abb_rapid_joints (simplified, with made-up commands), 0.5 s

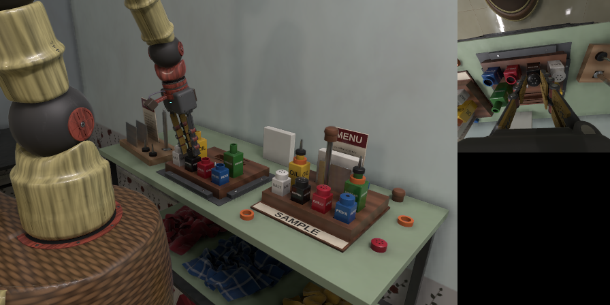R joints -11 -15 44 115 -15 25 41, 451 51 102, 22 -7 -97, 29 96 0, 30. Torso joints 213. Base. Camera -282 -547 460, 78 50 -37, 54 -84 1
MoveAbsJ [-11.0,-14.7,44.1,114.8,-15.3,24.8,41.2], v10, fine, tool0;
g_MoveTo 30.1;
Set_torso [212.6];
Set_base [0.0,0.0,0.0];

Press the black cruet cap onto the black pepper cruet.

MoveAbsJ [-10.5,-13.5,43.4,114.4,-12.6,25.6,38.3], v10, fine, tool0;
g_MoveTo 20.7;
